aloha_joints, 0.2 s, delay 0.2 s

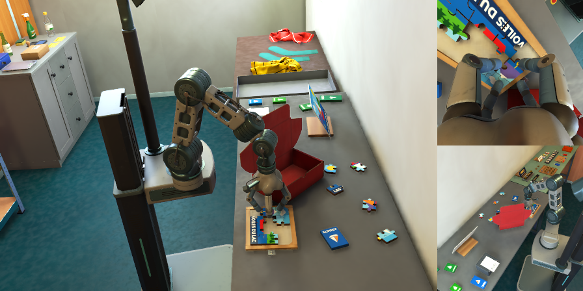R joints 89 -62 9 129 0 43 -105, 327 -301 34, 0 0 -100, 21 98 0, 52, tips 0 -36 157, 36 0 157, 0 35 158, -35 0 157. Torso joints 576. Base. Camera 91 -1467 1022, 6 85 -52, 98 -14 -11
[1.546, -1.074, 0.151, 2.246, 0.001, 0.745, -1.835, 0.32, 0.000, -0.036, 0.157, 0.036, 0.000, 0.157, 0.000, 0.035, 0.158, -0.035, 0.000, 0.157, 0.576, 0.000, 0.000, 0.000]

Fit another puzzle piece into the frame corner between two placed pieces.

[1.545, -1.073, 0.136, 2.241, 0.001, 0.765, -1.836, 0.33, 0.000, -0.036, 0.157, 0.036, 0.000, 0.157, 0.000, 0.036, 0.157, -0.036, 0.000, 0.157, 0.577, 0.000, 0.000, 0.000]
